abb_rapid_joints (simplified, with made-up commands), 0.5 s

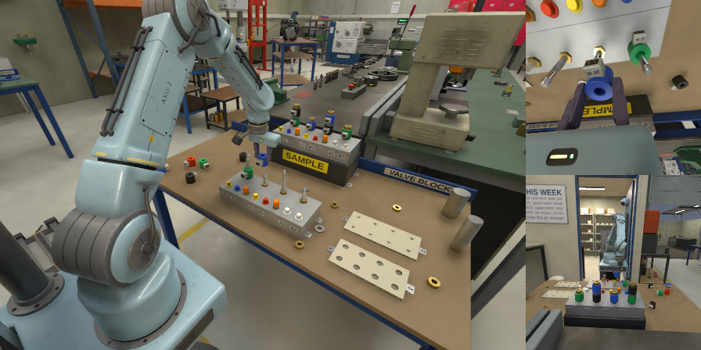R joints -22 38 -14 99 0 51 -17, 577 111 174, 0 1 -100, -8 100 1, 37. Torso joints 516. Base. Camera -3 -343 572, 67 50 -55, 60 -80 0
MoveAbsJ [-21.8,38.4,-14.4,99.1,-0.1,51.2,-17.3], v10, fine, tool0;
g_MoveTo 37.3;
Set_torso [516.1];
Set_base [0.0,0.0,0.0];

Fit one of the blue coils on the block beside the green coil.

MoveAbsJ [-20.9,40.5,-14.6,100.4,2.5,47.4,-14.9], v60, fine, tool0;
g_MoveTo 0.0;
Set_base [0.0,0.2,0.0];
